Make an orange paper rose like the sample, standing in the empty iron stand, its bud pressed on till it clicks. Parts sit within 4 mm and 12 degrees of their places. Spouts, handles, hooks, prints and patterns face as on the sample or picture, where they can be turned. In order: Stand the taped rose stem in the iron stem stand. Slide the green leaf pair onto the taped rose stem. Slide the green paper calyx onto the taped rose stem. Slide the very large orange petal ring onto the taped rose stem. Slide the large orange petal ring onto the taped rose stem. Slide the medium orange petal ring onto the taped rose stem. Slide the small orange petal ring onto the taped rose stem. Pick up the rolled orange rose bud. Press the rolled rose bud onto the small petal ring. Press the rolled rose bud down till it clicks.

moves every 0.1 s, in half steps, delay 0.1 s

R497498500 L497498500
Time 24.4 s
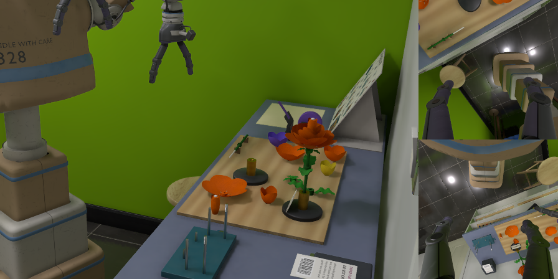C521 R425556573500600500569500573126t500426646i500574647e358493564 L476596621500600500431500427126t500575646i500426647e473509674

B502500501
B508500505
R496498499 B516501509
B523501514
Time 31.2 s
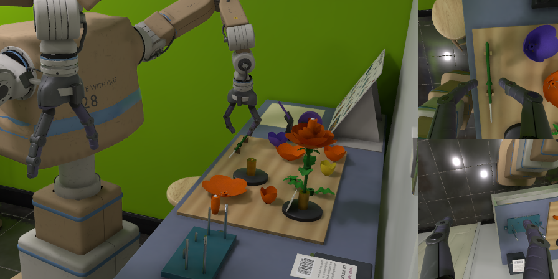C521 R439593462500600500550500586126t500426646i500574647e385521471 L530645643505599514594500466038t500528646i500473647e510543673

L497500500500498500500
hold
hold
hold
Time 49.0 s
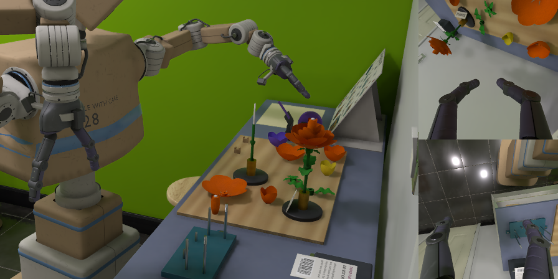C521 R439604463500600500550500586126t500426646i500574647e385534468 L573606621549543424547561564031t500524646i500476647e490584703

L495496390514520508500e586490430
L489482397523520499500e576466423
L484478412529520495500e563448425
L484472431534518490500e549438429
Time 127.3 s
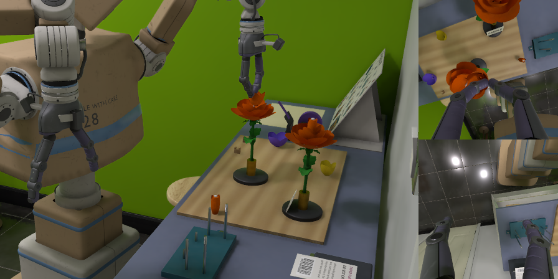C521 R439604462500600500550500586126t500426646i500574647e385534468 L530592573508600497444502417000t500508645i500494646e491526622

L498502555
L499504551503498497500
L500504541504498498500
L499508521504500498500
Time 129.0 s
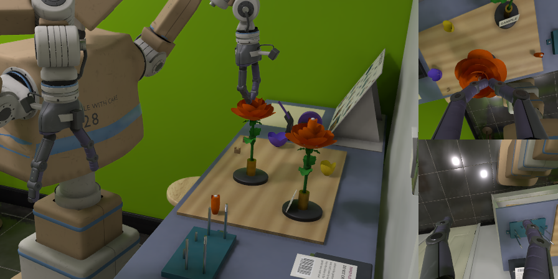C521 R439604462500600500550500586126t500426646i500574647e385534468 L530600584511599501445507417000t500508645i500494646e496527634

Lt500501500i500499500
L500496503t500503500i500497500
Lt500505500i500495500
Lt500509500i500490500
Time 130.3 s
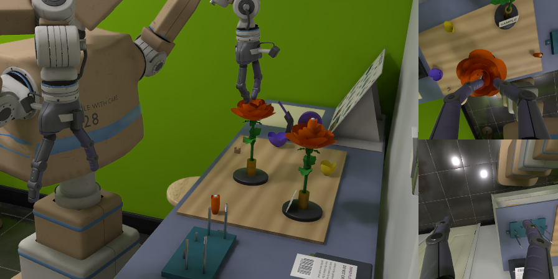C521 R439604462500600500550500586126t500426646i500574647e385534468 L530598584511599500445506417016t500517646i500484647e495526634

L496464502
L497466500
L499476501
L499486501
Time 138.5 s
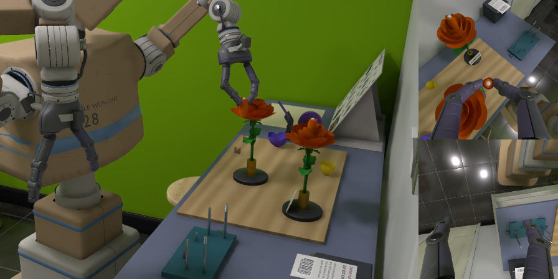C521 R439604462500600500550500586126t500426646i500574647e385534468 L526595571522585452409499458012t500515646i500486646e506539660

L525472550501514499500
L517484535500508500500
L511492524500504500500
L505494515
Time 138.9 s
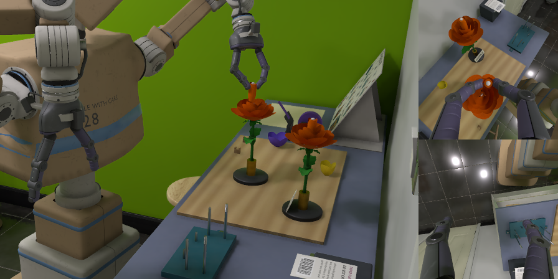C521 R439604462500600500550500586126t500426646i500574647e385534468 L531589581516585450405499468012t500515646i500486646e505542669

hold
L500496503501500499500
hold
hold
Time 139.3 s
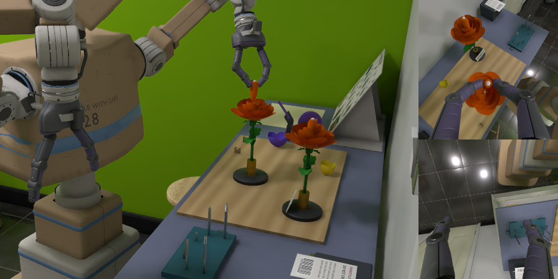C521 R439604462500600500550500586126t500426646i500574647e385534468 L532589583516585450405500469012t500515646i500486646e504543670

hold
hold
L497498500
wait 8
L498500511
L499506521
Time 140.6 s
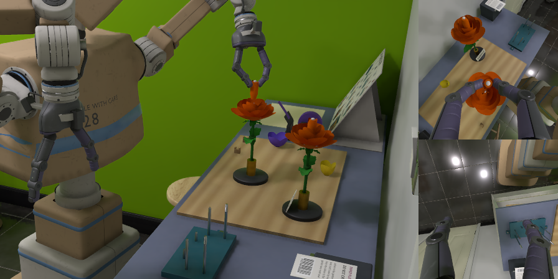C521 R439604462500600500550500586126t500426646i500574647e385534468 L532589583516585450405500469012t500515646i500486646e504543669

L501510528
L503514527
L502514518
L499514507
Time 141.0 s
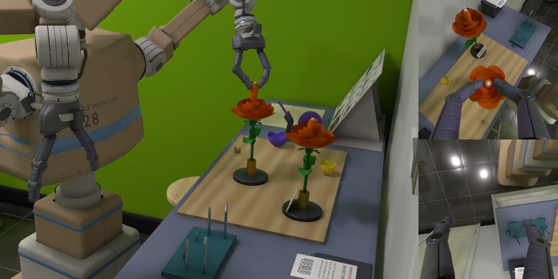C521 R439604463500600500550500586126t500426646i500574647e385534468 L533592588516585450405500469012t500515646i500486646e504546674

L499516501501502499500
L500518500
L501518501500500500500
L503516503
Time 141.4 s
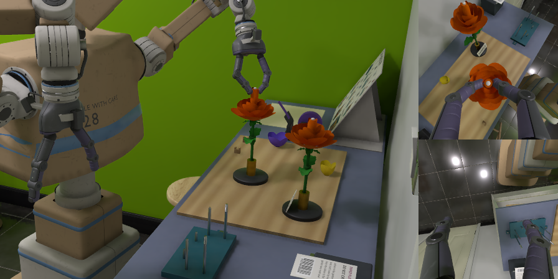C521 R439604462500600500550500586126t500426646i500574647e385534468 L533596589516585450405501470012t500515646i500486646e505548675

L504512501
L503508500
L500504500
hold
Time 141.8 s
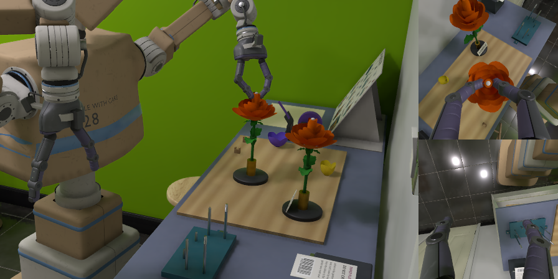C521 R439604462500600500550500586126t500426646i500574647e385534468 L534599589516585450405500469012t500515646i500486646e506549675

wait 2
L499500501
L499504499
L499506499
L499508499
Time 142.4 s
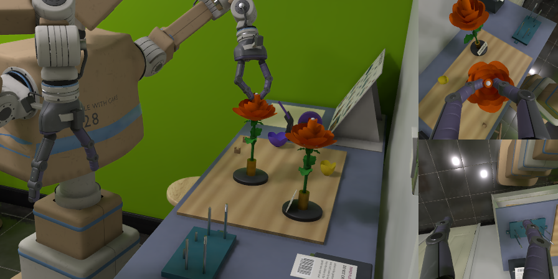C521 R439604462500600500550500586126t500426646i500574647e385534468 L534599589516585450405500469012t500515646i500486646e506550675

L500510500
L500512500
L499512501
hold
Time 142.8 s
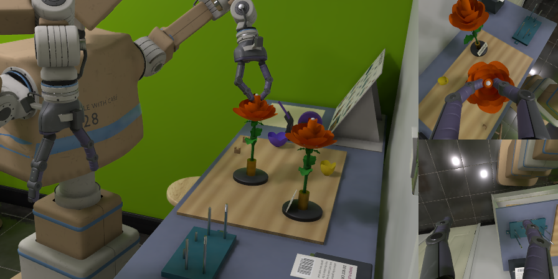C521 R439604462500600500550500586126t500426646i500574647e385534468 L534600588517585450405501470012t500515646i500486646e507550675

L499508504
L499502504
L497498506
L497496506
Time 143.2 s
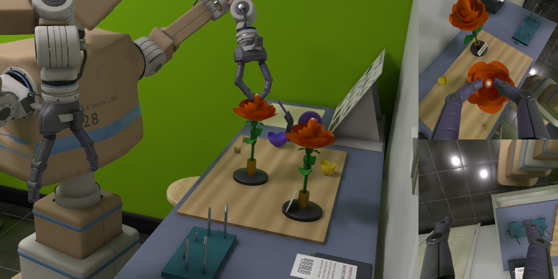C521 R439604462500600500550500586126t500426646i500574647e385534468 L534600588516585450405500470012t500515646i500486646e507550675

hold
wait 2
L497496500t500487495i500519492
Lt500490496i500515494
L497494500t500492497i500512496
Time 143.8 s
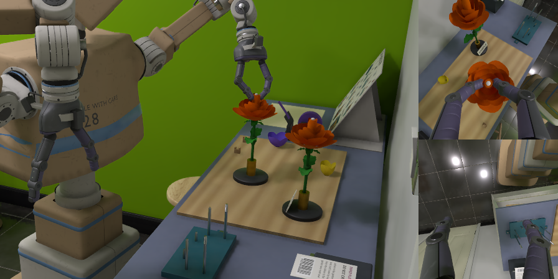C521 R439604462500600500550500586126t500426646i500574647e385534468 L534599589516585450405500469012t500515646i500486646e506550675

L499494501t500493498i500509497
L499492501t500494498i500508497
L497492500t500495498i500507497
L497492500i500506498
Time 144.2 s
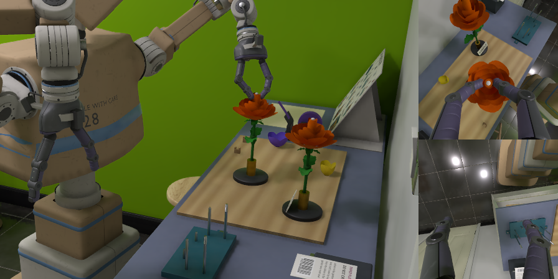C521 R439604462500600500550500586126t500426646i500574647e385534468 L534598589516585450405500469014t500516646i500486647e506550675

L497494500t500495498
L497494500i500506498
Lt500496499
Li500505498
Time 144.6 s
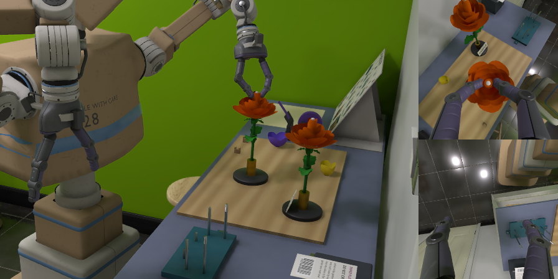C521 R439604462500600500550500586126t500426646i500574647e385534468 L534598589516585450405500469014t500516646i500485647e506549675

hold
hold
L499502501
L499504501
L497506503
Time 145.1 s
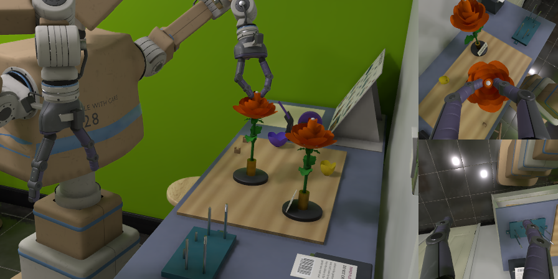C521 R439604462500600500550500586126t500426646i500574647e385534468 L534598589516585450405500469014t500516646i500485647e506549675

L497506503
L494504500
L490500499
hold
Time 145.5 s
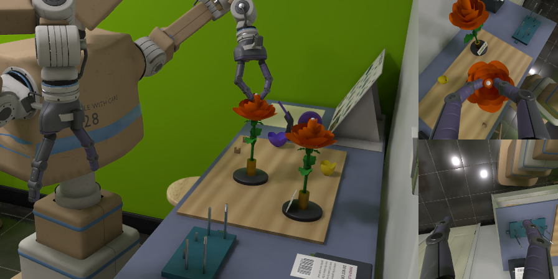C521 R439604462500600500550500586126t500426646i500574647e385534468 L534599589516585450405500469014t500516646i500485646e507550675

hold
L503500503
L509500505
L509498505
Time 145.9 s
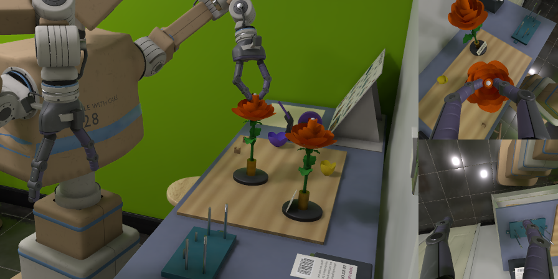C521 R439604462500600500550500586126t500426646i500574647e385534468 L534599589516585450405500469014t500516646i500485646e506550675

L506498503
hold
hold
hold
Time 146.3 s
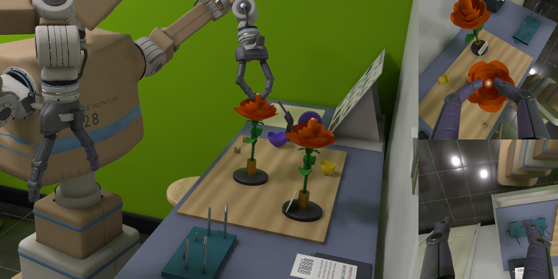C521 R439604462500600500550500586126t500426646i500574647e385534468 L535599589516585450405500469016t500517646i500484646e507550675

Lt500498499i500502499
Lt500501500i500501500
Lt500502500i500498500
Lt500502500i500498500
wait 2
L497492500t500501500
L497484500
L497472500
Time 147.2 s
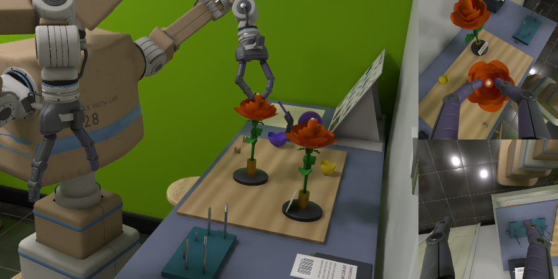C521 R439604462500600500550500586126t500426646i500574647e385534468 L535599589516585450405500469020t500519646i500482646e507550675

L497460500
L499460501t500499500
L499472501
L499484501
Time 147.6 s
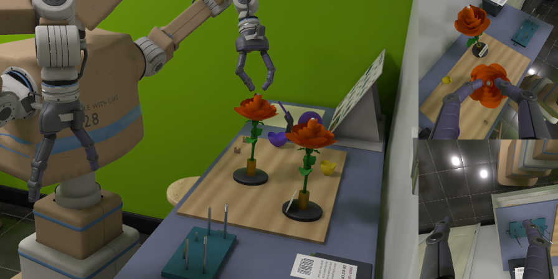C521 R439604462500600500550500586126t500426646i500574647e385534468 L535592589516585450405500469020t500519646i500482646e505547674

L497490500
hold
hold
hold
L499474501t500512500i500488500
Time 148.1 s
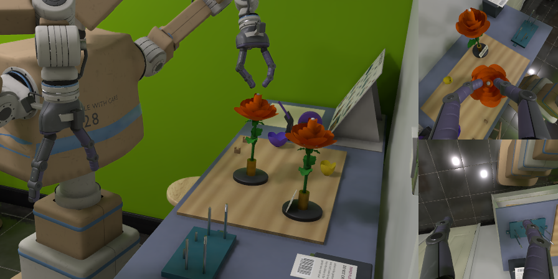C521 R439604462500600500550500586126t500426646i500574647e385534468 L535591589516585450405500469019t500518646i500482646e505546673

L499452501t500521500i500480500
L496440502
L497442500
L497452500i500495500
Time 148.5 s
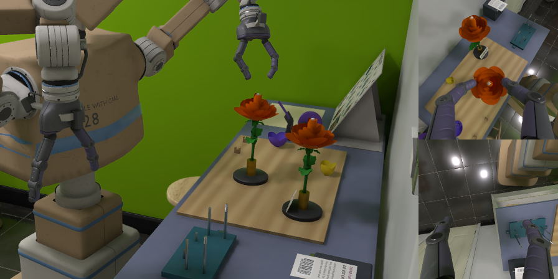C521 R439604462500600500550500586126t500426646i500574647e385534468 L535583589516585450405500470052t500536646i500467647e503543672

L497462500
L497480500
L499492501
hold
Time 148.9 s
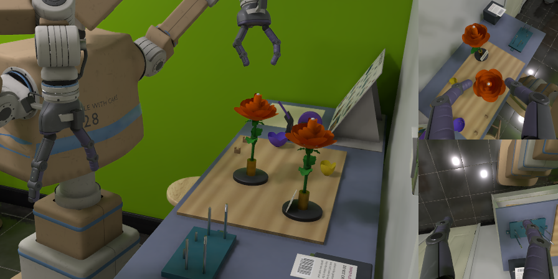C521 R439604462500600500550500586126t500426646i500574647e385534468 L535576589516585450405500470060t500539646i500462647e501539669

hold
L499522501t500494500i500506500
L499544501t500488500i500512500
L499556501t500488500i500512500
L499554501t500487500i500512500
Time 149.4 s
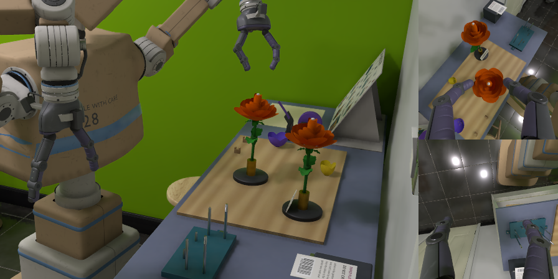C521 R439604462500600500550500586126t500426646i500574647e385534468 L535580589516585450405500469050t500534646i500467647e503541670

L499544501t500496499i500505499
L499532501t500489497i500515496
L497518500t500496499i500505499
Lt500489497i500515495
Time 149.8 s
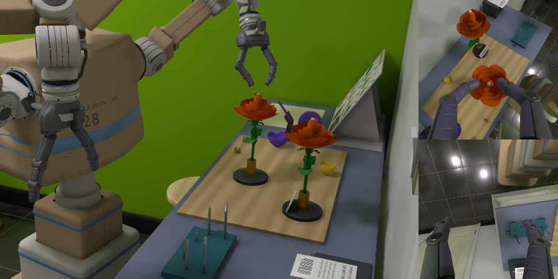C521 R439604462500600500550500586126t500426646i500574647e385534468 L535590589516585450405500469027t500522645i500479646e505547673

L496498502t500499500i500501500
Lt500504502i500495502
hold
hold
